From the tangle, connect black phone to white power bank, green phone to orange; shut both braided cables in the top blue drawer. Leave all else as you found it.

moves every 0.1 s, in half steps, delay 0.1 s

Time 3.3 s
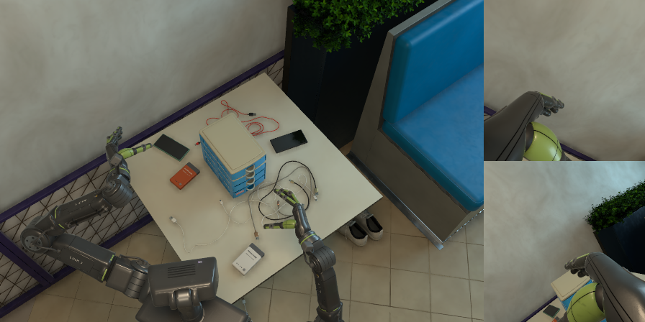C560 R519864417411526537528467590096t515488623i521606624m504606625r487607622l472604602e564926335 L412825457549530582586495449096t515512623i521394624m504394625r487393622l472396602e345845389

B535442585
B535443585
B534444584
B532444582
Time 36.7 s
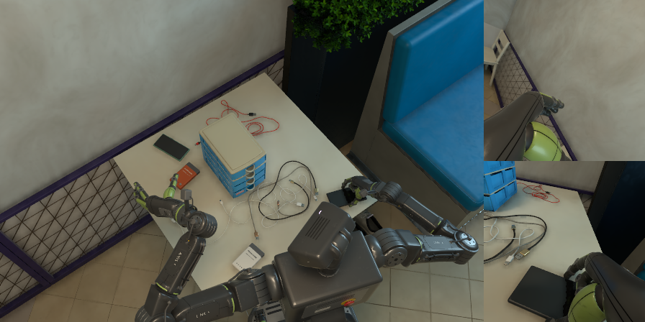C560 R598950468459591489472499596046t517504624i515586625m507545563r490543556l478542551e679908396 L434825420480530593597495523096t515512623i521394624m504394625r487393622l472396602e435845324

R448506520502496502500 B491490484
R450506522502496500500 B491490484
R450506520502494500500 B491490484
R452506520502494500500 B491491485
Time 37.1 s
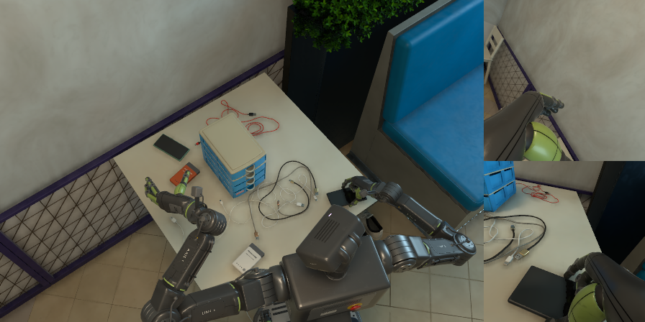C560 R598950468459591490473498596046t517504624i515586625m507545563r490543556l478542551e680915397 L443825424485530594598495517096t515512623i521394624m504394625r487393622l472396602e439845327

R454506520502494502500e460542528 B492491486
R456506518502494500500 B492491486
R458506516502496500500 B493492487
R462506516502496500500 B493493488
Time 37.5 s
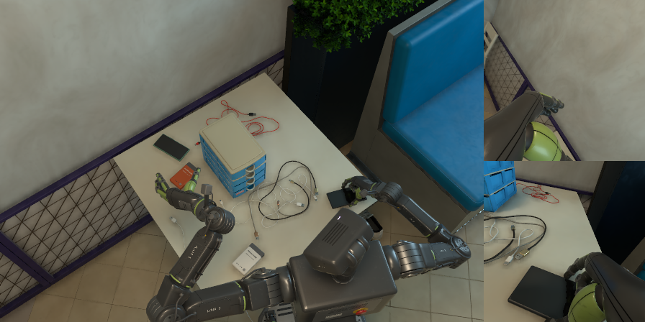C560 R598950468459591490473498596046t518504624i515586625m507545563r490543556l478542551e679923397 L450825427489530595599495513096t515512623i521394624m504394625r487393622l472396602e442845330

R466506514500496500500 B494493489
R470506512500496500500t499511500 B495494491
R476506510 B496495492
R480506508502498500500 B496496493
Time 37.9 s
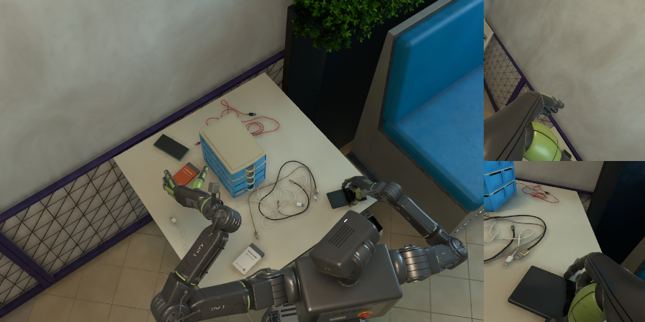C560 R598950468459591490473499596046t517504624i515586625m507545563r490543556l478542551e677926397 L456825428492530595599495510096t515512623i521394624m504394625r487393622l472396602e445845332

R484506506 B497497495
R488506504502498500500 B498498497
R492506502
hold
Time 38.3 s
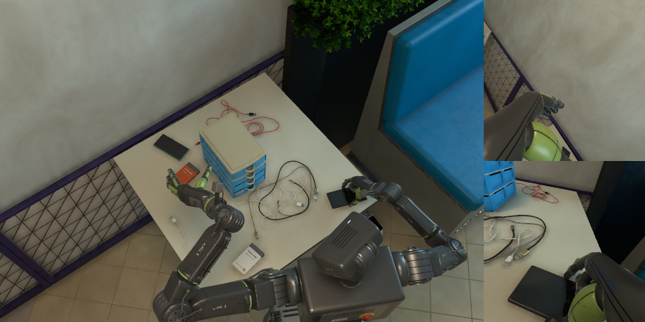C560 R598950468459591490473498596046t518504624i515586625m507545563r490543556l478542551e677928397 L458825429493530595600495509096t515512623i521394624m504394625r487393622l472396602e446845333

hold
R500500502500500500500
Li499500500m500505500r500501500
Rt500512500i500490500 Li497500500m500529496r500518501l500505503
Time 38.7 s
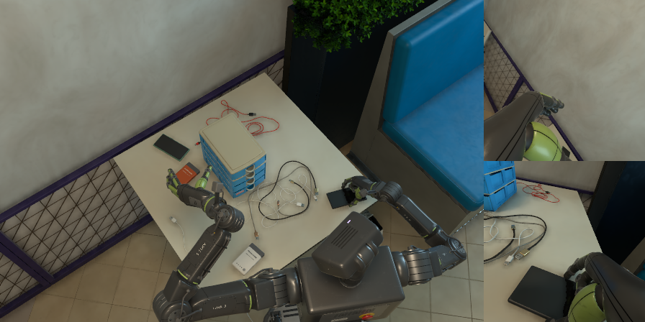C560 R598950468459591489472499596046t517504624i515586625m507545563r490543556l478542551e677928398 L458825429493530595600495509096t515512623i521394624m504394625r487393622l472396602e446845333

Li495500500m501554477r501547490l503533506
Li495500500m502553460r502563461l507560489
Lm502532455r502545449l507558460
Lm501511470r501519456l502531454
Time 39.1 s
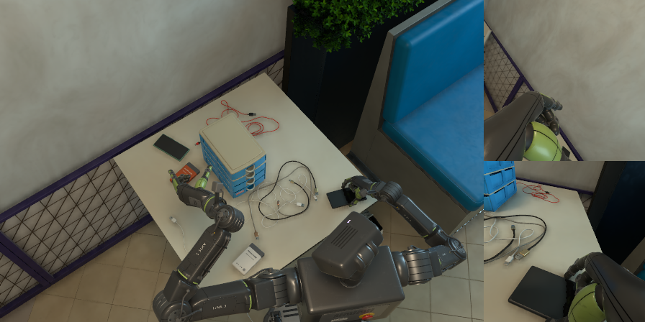C560 R598950468459591489472499596046t517504624i515586625m507545563r490543556l478542551e677928398 L458825429493530595600495509077t515512623i517395624m505445604r488441611l476430608e446845333

Lr501503480l501507471
Lr501501494l500499489
Lr500500498l501500496
Lr500500498l500499497
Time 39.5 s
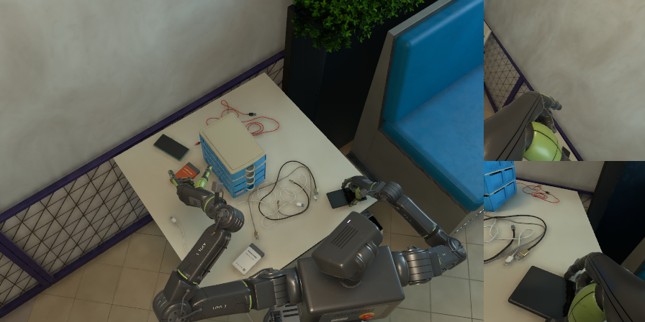C560 R598950468459591490472499596046t517504624i514586625m507545563r490543556l478542551e677928397 L458825429493530595600495509072t515512623i515395624m506456575r490460568l478462563e446845333

Rt501511500 Ll501500498
hold
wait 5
L504502502500502502500t500499501i500502501
L514518508494512508500t500488501i500517499
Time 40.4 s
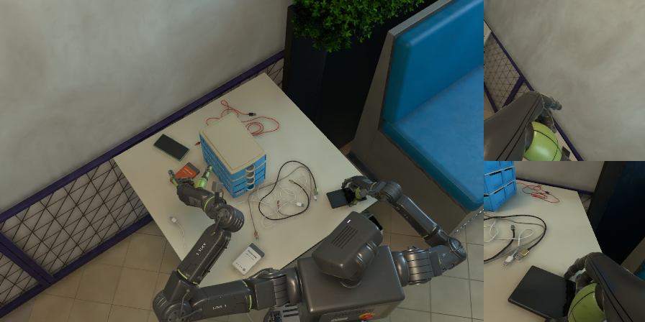C560 R598950468459591490472499596046t518504624i514586625m507545563r490543556l478542551e677928397 L458825429493530595600495509072t515512623i515395624m506456575r490460566l479461560e446845333

L526536514490524514500
L532546518488530518500t500486501i500513496
L532546520488532518500i501513483
L534546520488532518500t500496498i501512485
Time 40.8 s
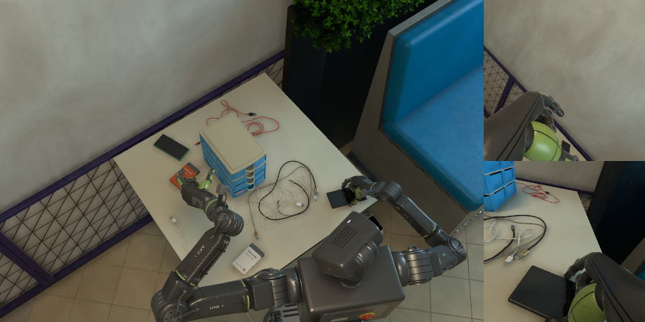C560 R598950468459591490472499596046t518504624i514586625m507545563r490543556l478542551e677928397 L463832431504536593600505494050t515499626i515412623m506456575r490460566l479461560e443853336

L534546518488532518500t500494493i501510488
L534546518488530518500t501490486i501509497
Rt499512500i501489500 L534546520488530518500t501490484i501508500
L534546520486532520500t501490487i501505500
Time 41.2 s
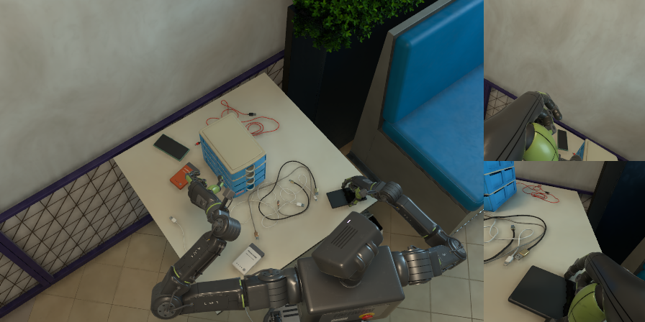C560 R598950468459591490472499596046t518504624i514586625m507545563r490543556l478542551e677928397 L471842435520545587594516470034t516490619i516426608m506456575r490460566l479461560e438871347

L534546520486532518500t500491494i500505500
L536546520488530518500t500490498i500503500
L536546518488530518500t500495499i500502499
L536546518488530518500t501493498i502509496m500500498r500499498l500499498
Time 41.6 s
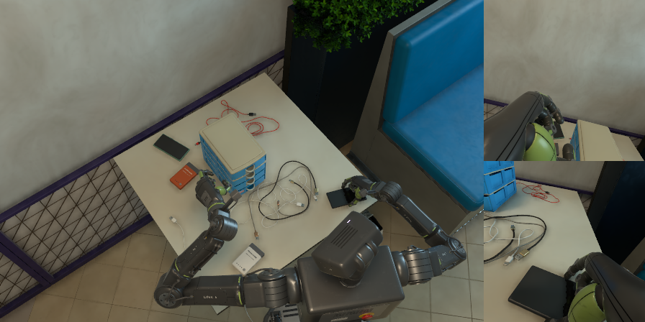C560 R598950468459591490472499596046t518504624i514586625m507545563r490543556l478542551e677928397 L478853439532556576581525448018t516478607i517433608m506457574r490460566l479461560e439886357

L536544520488532518500t501498500i500501500m501500500r500499500l500499500
L536546520488532520500t501498500r500500501
L536546520488532518500t500499500i500500501m500500501r500500501l500500501
L536544520488530518500t500499500i500498500
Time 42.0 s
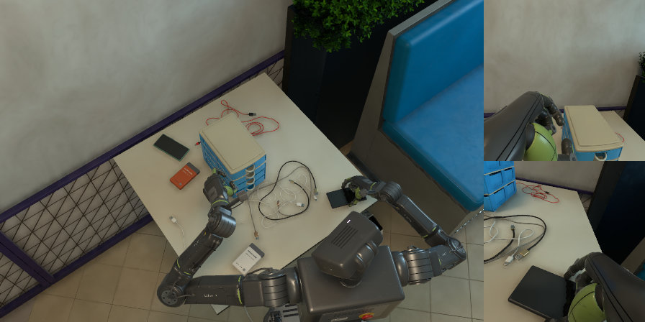C560 R598950468459591490473499596046t518504624i514586625m507545563r490543556l478542551e677928397 L486863442539568562563530428012t517473606i518436607m507457574r490460565l479461559e440892360

L536544520488530518500i500499500
L536544520488530518500
L538546520488532518500
Rt499511500 L538544520488532518500
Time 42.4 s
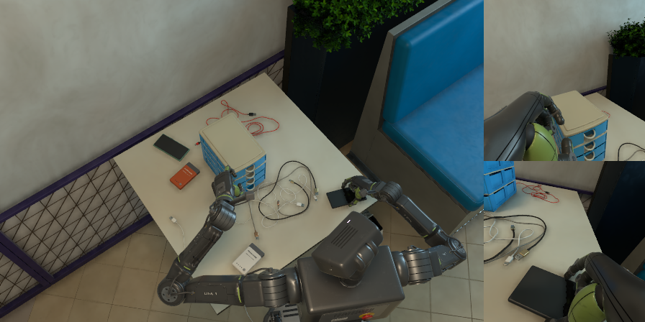C560 R598950468459591490473499596046t518504624i514586625m507545563r490543556l478542551e677928397 L493873445541577548544530415011t517472606i518435607m506457574r490460566l478461559e440891361

L540546520490532516500
L544548520490532514500
L548550520490532514500
L552550520492534510500
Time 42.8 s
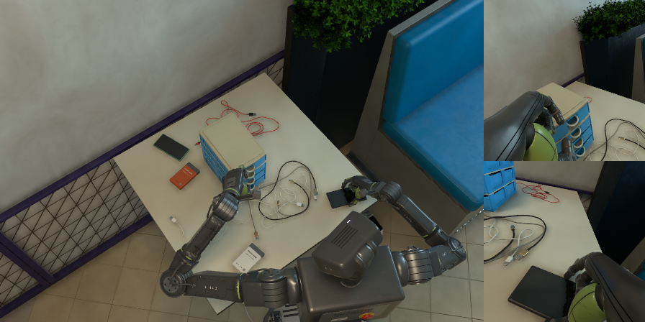C560 R598950468459591490473499596046t518504624i514586625m507545563r490543556l478542551e677928397 L502884449540587529515525404011t517472606i518435607m506457574r490460566l478461559e442894369

L558554518494536508500
L560556518494536506500
L560554520494536504500
L562554520494538504500
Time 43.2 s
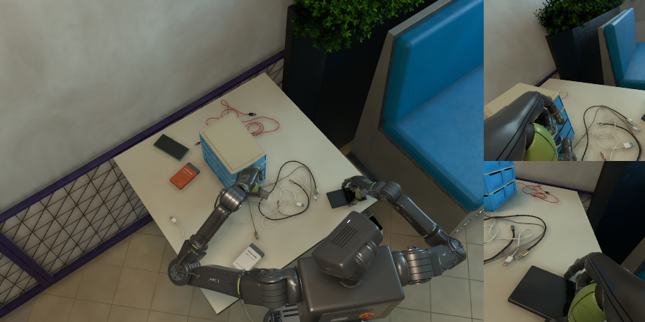C560 R598950468459591490473499596046t518504624i515586625m507545563r490543556l478542551e677928397 L514896453540591514488520403011t517472606i518435607m506457574r490460566l478461559e447902379

L562556520494538504500
L562556518494536504500
L562554518496536504500
L562554518496538506500
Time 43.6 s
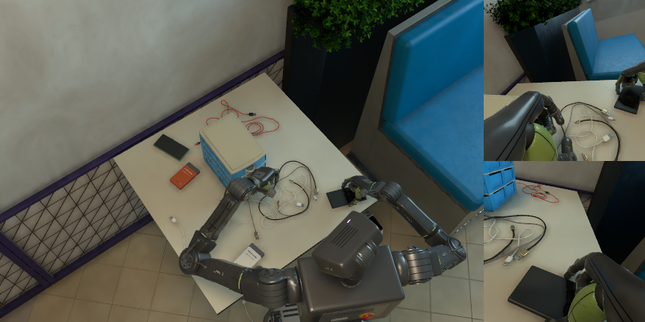C560 R598950468459591490473499596046t518504624i515586625m507545563r490543556l478542551e677928397 L527908457539592498461515409011t517472606i518435607m506457574r490460566l478461559e455909389

L562556518494538506500
L562556518494536504500
L564554518494536504500
L564554516494536504500
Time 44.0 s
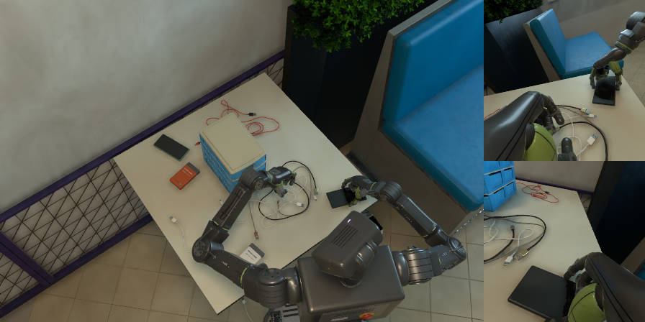C560 R598950468459591490473499596046t518504624i515586625m507545563r490543556l478542551e677928397 L540921461533593484436509424011t517472606i518435607m506457574r490460566l478461559e465913399

L562554516496536504500
L562556516496536504500
L562554516494536504500
L554554514496532504500
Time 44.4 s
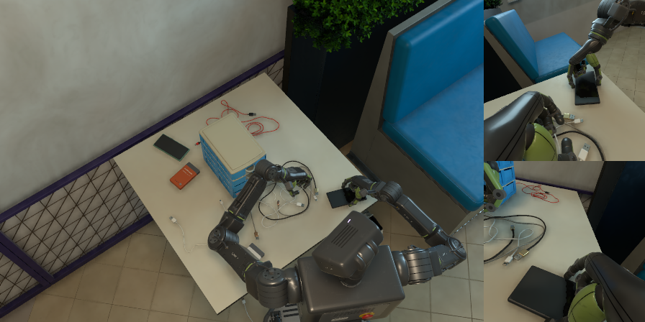C560 R598950468459591490473499596046t518504624i515586625m507545563r490543556l478542551e677928397 L554933465524593472418504444011t517472606i518435607m506457574r490460566l478461559e479916410

L544554512498526504500
L528556506498516504500
L512554502
Rt497511500i501490500 L502534498
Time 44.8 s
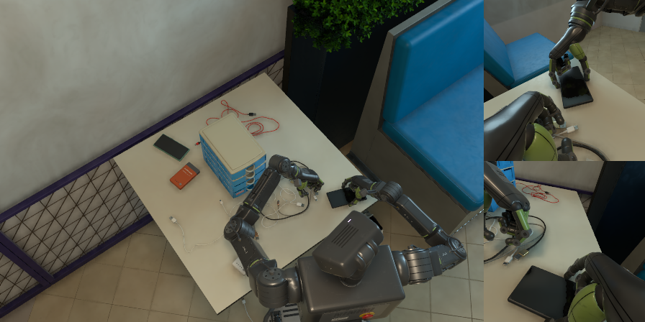C560 R598950468459591490473499596046t518504624i515586625m507545563r490543556l478542551e677928397 L563945467514593465408500461011t517472606i518435607m506457574r490460566l478461559e492916416

L500510498
hold
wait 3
L498496498
hold
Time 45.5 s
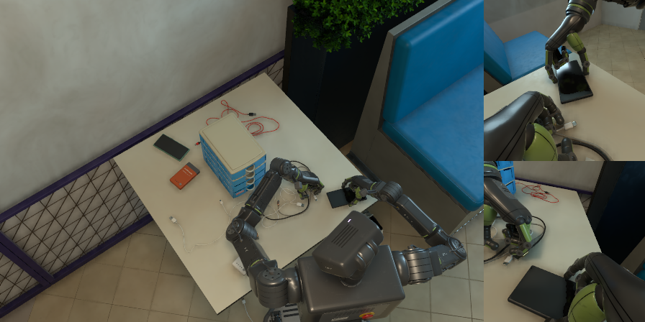C560 R598950468459591490473499596046t518504624i515586625m507545563r490543556l478542551e677928397 L564949468514593465408500461011t517472606i518435607m506457574r490460566l478461559e492918415

hold
L500496498
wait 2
L510504494500502500500t500499500
L520512492
L526516492
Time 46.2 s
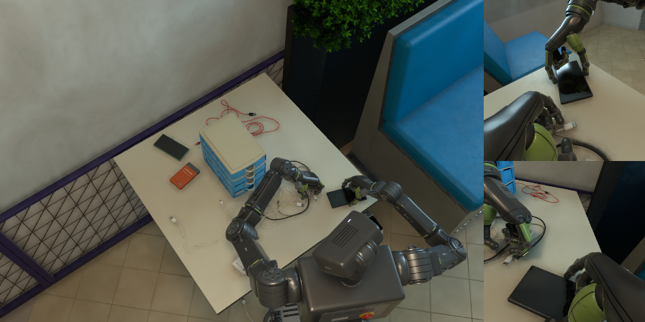C560 R598950468459591490473499596046t518504624i515586625m507545563r490543556l478542551e677928397 L564949467514593465408500461011t517472606i518435607m506457574r490460566l478461559e493918415

L522514492
L516514492500502500500
L512516494
L506520496
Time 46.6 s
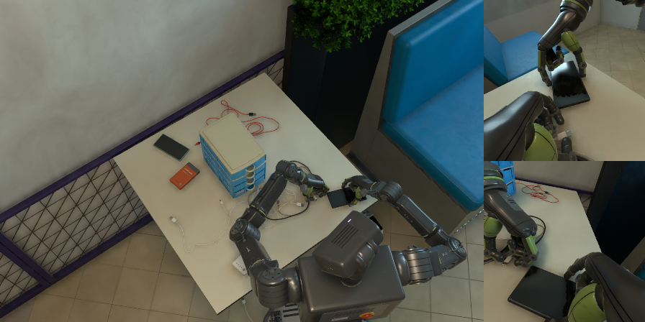C560 R598950468459591490473499596046t518504624i515586625m507545563r490543556l478542551e677928397 L569953466514593465408500462011t517471606i518435607m506457574r490460566l478461559e496920415

L502526496r500500501
L500528494
Lt499500501i499499501r500500502
L498526494496500502500
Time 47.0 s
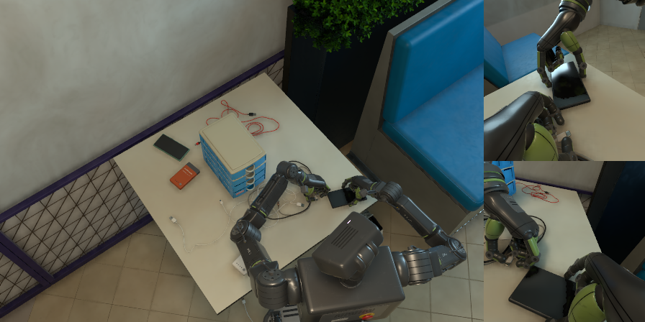C560 R598950468459591490473499596046t517504624i514586625m507545563r490543556l478542551e677928397 L570953466515593467408501462010t518471605i518436607m506457574r490460565l478461559e496920415

hold
Lt498500502r500499502
Li499498502
hold
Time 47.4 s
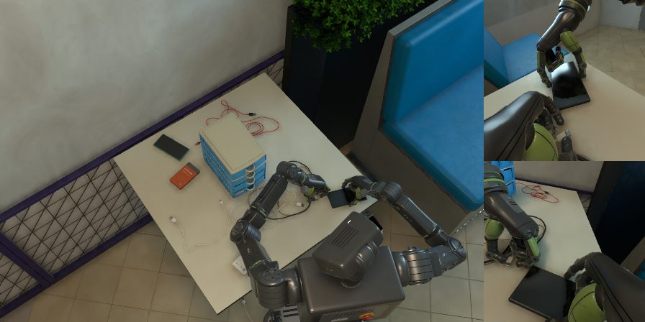C560 R598950468459591490473499596046t517504624i514587625m507545563r490543556l478542551e677928397 L570953466515593467408501462010t518471605i518436607m506457574r490460566l478461559e496920415

L496524498t498501502
L492520502
L488516504t497501503
L486512506
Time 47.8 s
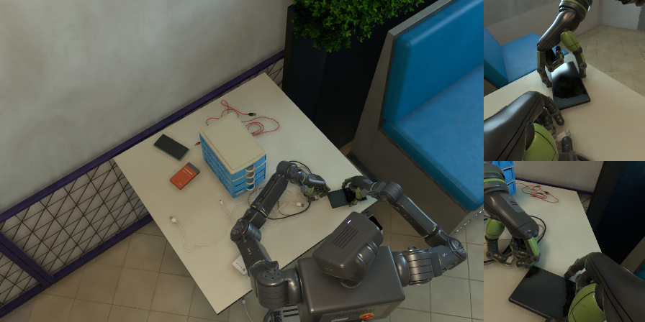C560 R598950468459591490473499596046t517504624i514587625m507545563r490543556l478542551e677928397 L570953466515593467407501462010t519471606i518436607m506457574r490460567l478461559e497920416

L482508510i499497502
L482506510t497497501i500503502
L486506506t498496500i500505501r500500499
Lt499496499i501506500
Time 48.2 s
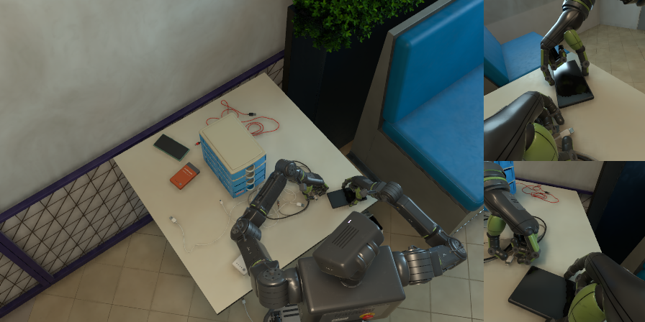C560 R598950468459591489473499596046t517504624i515586625m507545563r490543556l478542551e677928397 L568953468514593466407500462009t518469607i517435608m506457574r490460567l478461559e496919416

Li501506499
Lt499501499i500502499
Lt499499498i500503498m500500499r500500498l500500499
L496504498t500496497i501505497m500500497r500500497l501500497
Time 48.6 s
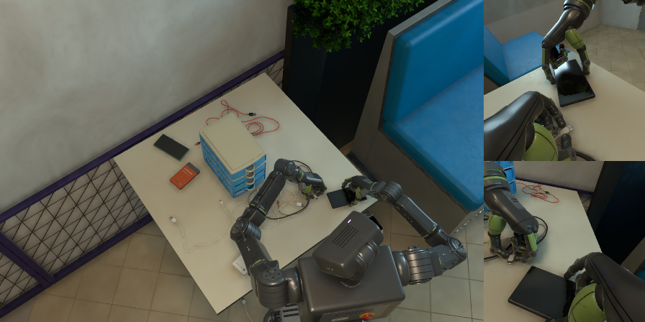C560 R598950468459591489472499596046t517504624i515586625m507545563r490543556l478542551e677928398 L568953468514593466407500462002t518466606i518441608m506457574r490460566l478461559e496919416

Lt500495498
Li501505499m500500497r500500497
Lt500495499m500500497r500500497l501500498
Li501505498m500500497l500500498
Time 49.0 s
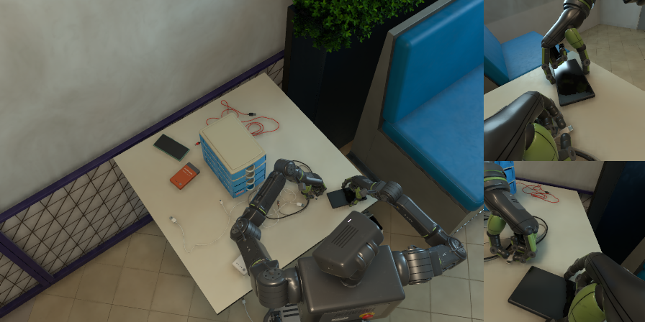C560 R598950468459591489472499596046t517504624i515586625m507545563r490543556l478542551e677928398 L568953468514593466407500462001t518466605i519443606m506457571r490459564l479461557e496919416

Rt500511500 Lt500494498m500500497r500500497l500500498
Li501505498m500500497r500500497l500500498
Lm500500497l500499498
Rt500515500i501488500 Lt500493497i501506497m500500497r500499497l500499498
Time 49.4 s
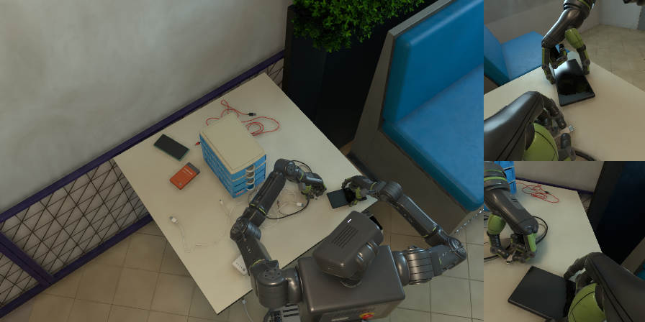C560 R598950468459591489472499596046t517504624i515586625m507545563r490543556l478542551e677928398 L567953468514593466407500462001t518465606i519443607m506457568r490460561l479461555e496919416

R498504498t500521499i501482499 L496496498t500489495i501509495m500499498l500499498
R498508498t500522499i501481499 L496486498500498500500i501510495m500499498
Ri501479498 L498482498500490500500t501490496i501509496r499499498l500499499
R498510498 L498484496500480500500t501494497i501506497m500499498l500499499
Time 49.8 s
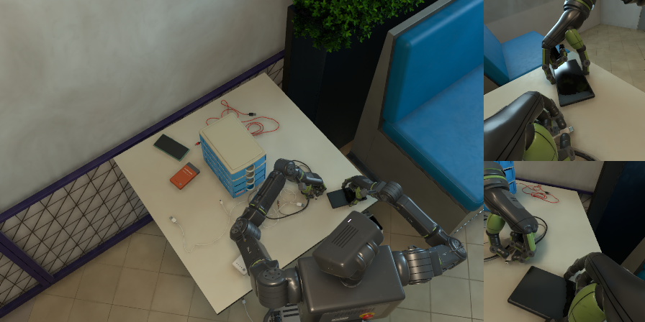C560 R598950468459591490472499596046t518504624i515585626m507545563r490543556l478542551e677928397 L567952468514593466408500462000t517465606i519443608m506456564r490459558l478459552e496919416

L498492492500470500500t501495498i501505497m500499499
L498494490500464500500r500499499
L500496490500462498500
L500496492500462498500
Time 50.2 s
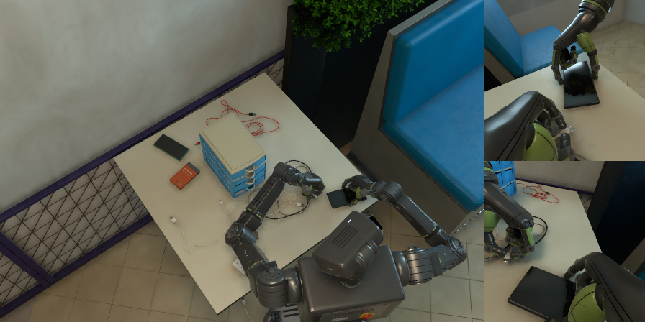C560 R598950468459591490472499596046t518504624i515585625m507545563r490543556l478542551e677928397 L567950467521593469417500444001t518465606i518443608m506455562r490458556l478458551e491921412

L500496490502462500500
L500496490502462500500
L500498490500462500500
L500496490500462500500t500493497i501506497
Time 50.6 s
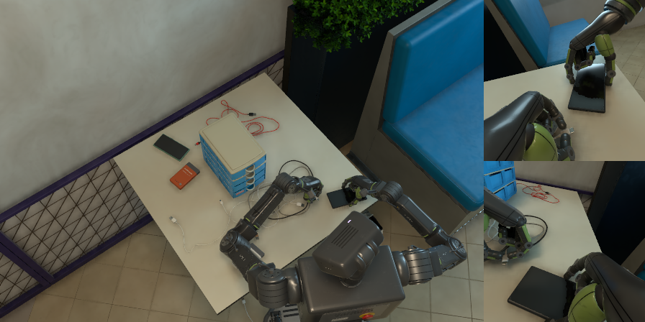C560 R598950468459591489472499596046t518504624i515585625m507545563r490543556l478542551e677928397 L568949465528593476434500425001t518465606i518443608m506455562r490457556l478458551e486926406

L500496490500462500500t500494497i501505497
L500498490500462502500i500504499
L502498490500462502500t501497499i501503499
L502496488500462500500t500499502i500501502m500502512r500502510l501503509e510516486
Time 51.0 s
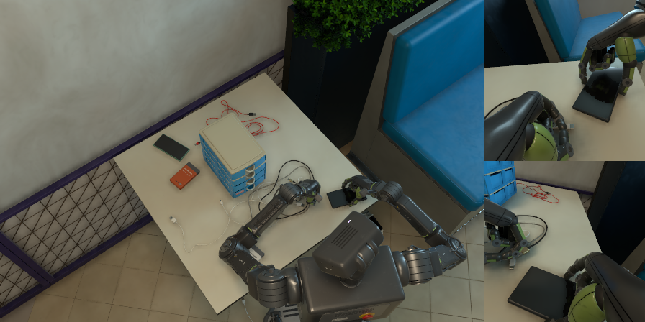C560 R598950468459591490472498596046t518504624i515585625m507545563r490543556l478542551e677928398 L568949464534593484458500409000t518460604i519448606m506455562r490457556l478458551e486930402

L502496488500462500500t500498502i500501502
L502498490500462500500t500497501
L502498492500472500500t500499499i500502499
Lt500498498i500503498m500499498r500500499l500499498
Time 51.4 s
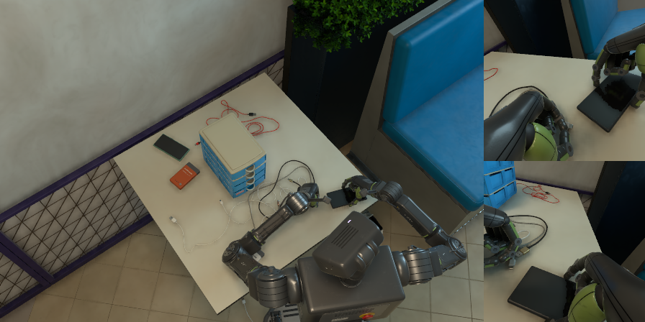C560 R598950468459591490472498596046t518504624i515585625m507545563r490543556l478542551e677928397 L569948462537593495485500401000t518460606i519448608m506457573r490460565l479461559e489933398

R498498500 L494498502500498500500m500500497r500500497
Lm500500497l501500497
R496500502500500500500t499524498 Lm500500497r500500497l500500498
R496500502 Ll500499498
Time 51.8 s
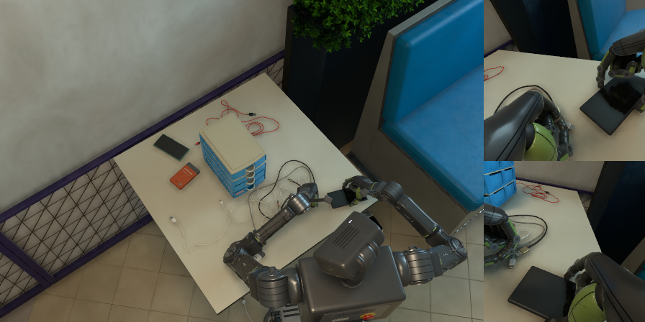C560 R598950468459591489472499596046t518504624i514585625m507545563r490543556l478542551e677927398 L569948462537593497490501400000t517460606i519448608m506457572r490459564l479461558e489934398

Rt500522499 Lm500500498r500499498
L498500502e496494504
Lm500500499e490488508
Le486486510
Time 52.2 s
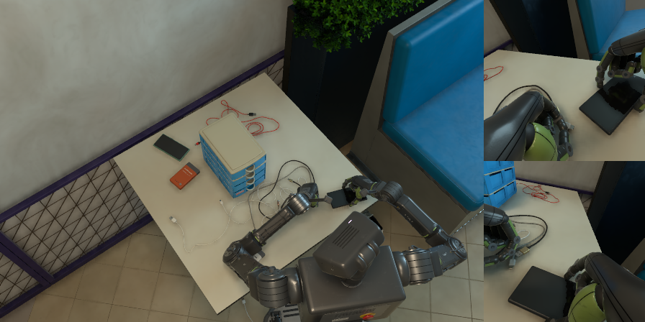C560 R598950468459591489472499596046t517504624i514585625m507545563r490543556l478542551e677928398 L569948462537593497490501400000t517460606i519448608m507456569r490459561l478460555e489933399

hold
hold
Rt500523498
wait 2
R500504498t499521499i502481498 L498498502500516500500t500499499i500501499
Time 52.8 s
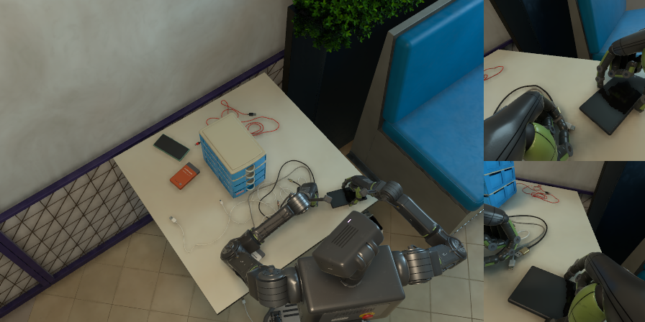C560 R598950469459591489472499596046t517504624i514585625m507545563r490543556l478542551e677927398 L568948462537593497490501400000t517460606i519448608m507456568r490459561l478460555e487931400

R500506498t499518500i502483499 L498498506500532500500t500504501i499495500m500500502r500500502l501500501
Rt499517500i502484499 L496496510500538500500t500510501i499489500m500500505l501501503
R498508498t498516500i501485500 L498496508500538498500t500511501i498487500m500500505l500501504
Rt498515500i501486500 L500496508500538498500t500509501m500501503r500500502l500501503
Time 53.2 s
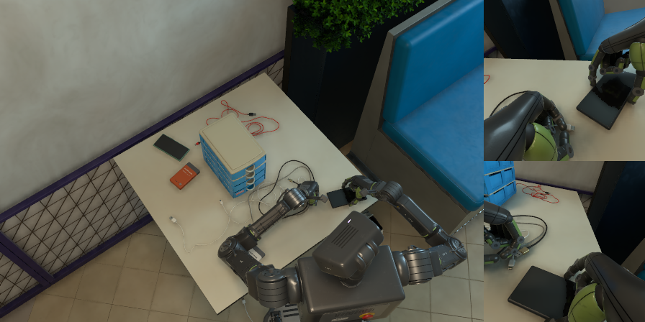C560 R598950469459591489472499596046t518504624i515585625m507545563r490543556l478542551e677927398 L568948463536593490472500404000t517463606i519444607m507456570r490459562l479460556e484928402

Rt498514500i501487500 L500498508498538500500t500504499m500500502r500500502
L498498508498538500500t500501499
Ri501487499 L500498508500538498500r500501501
Ri501488499 L500498508500538498500r500501501
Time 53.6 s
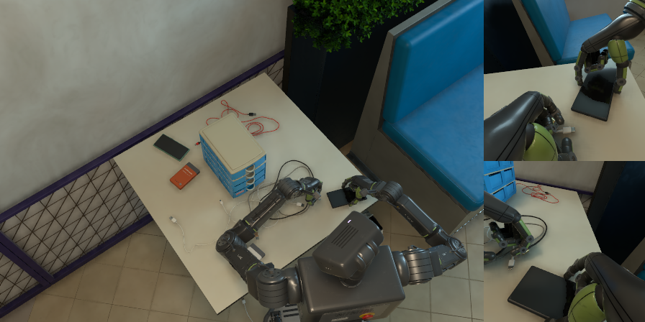C560 R598950469459591490472498596046t518504624i515585626m507545563r490543556l478542551e677927398 L568947465531593480446500416011t517472606i517434608m507457574r490459565l479461559e483923406

L500498506500536500500
Rt498513500 L500496504500524500500r500500501
Lr500500501
Rt497513500
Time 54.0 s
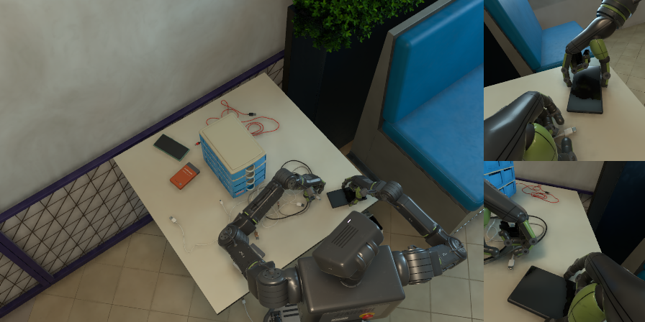C560 R598951469459591489472499596046t518504624i515586625m507545563r490543556l478542551e677927398 L568947466526593473427500431011t517471606i517434608m507457574r490460565l479461559e486920411

hold
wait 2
L498500498
L498502498
hold
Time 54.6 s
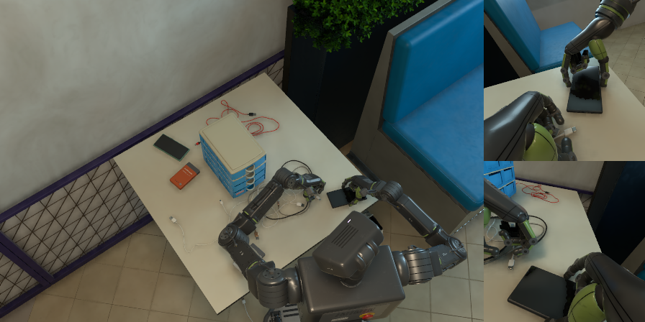C560 R598951469459591489472499596046t518504624i515586625m507545563r490543556l478542551e677927398 L568947466526593473427500432011t517471606i517434608m507457574r490460566l479461559e486920411

L498500500
L498498500
hold
L502502500
L510514500500502500500
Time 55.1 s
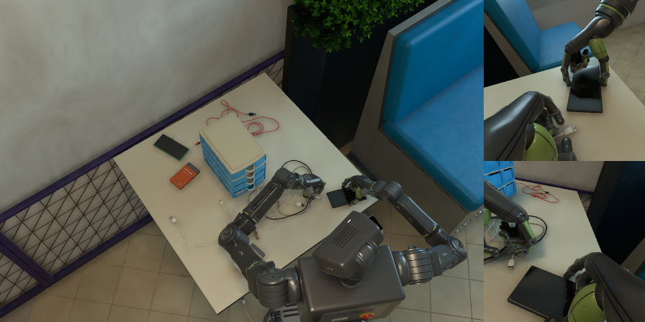C560 R598951469459591489472499596046t518504624i515586625m507545563r490543556l478542551e677927398 L568948466526593473427500432011t517471606i517434608m507457574r490460566l479461559e486920411

L512520500500504500500
L510520500500504500500
L504520500
L502518498
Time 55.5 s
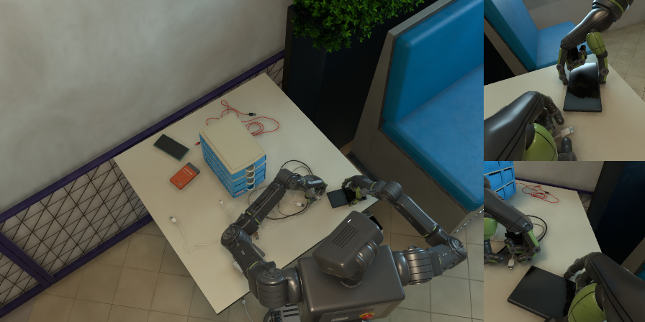C560 R598951469459591489472499596046t518504624i515586625m507545563r490543556l478542551e677927398 L570952466525593472425500433011t517471606i517434608m507457574r490460566l479461559e488921411

L500514500
hold
R498506498 Lt500500501
hold
Li500501501
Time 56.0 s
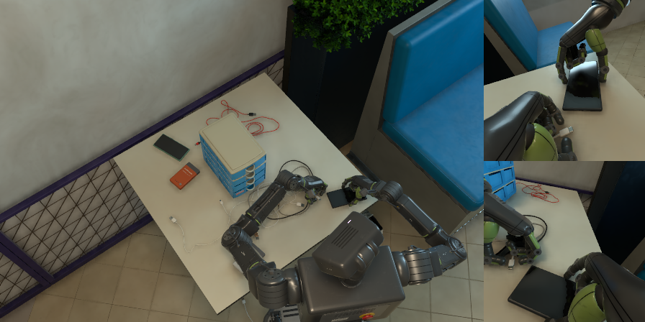C560 R598950469459591489472499596046t518504624i515586625m507545563r490543556l478542551e677927398 L571953467525593473426501433011t518472606i517434607m507457574r490460566l479461559e488922410

L496510498t500499501
L494508502
L492508504t500495500i501505500
hold
